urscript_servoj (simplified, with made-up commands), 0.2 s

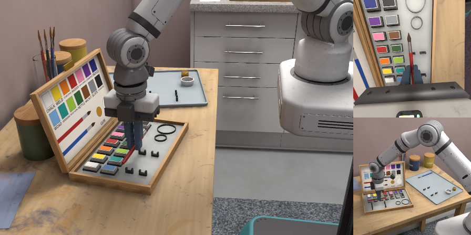R joints -42 44 91 0 45 138, 501 393 61, 0 -1 -100, -99 11 0, 7. Torso joints 541. Base. Camera 256 1203 562, 16 -87 -46, -98 -18 -1
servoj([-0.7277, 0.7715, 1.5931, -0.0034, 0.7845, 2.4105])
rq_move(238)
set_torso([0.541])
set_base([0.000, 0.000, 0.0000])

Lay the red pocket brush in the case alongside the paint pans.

servoj([-0.7387, 0.8029, 1.5769, -0.0062, 0.7670, 2.4324])
rq_move(255)
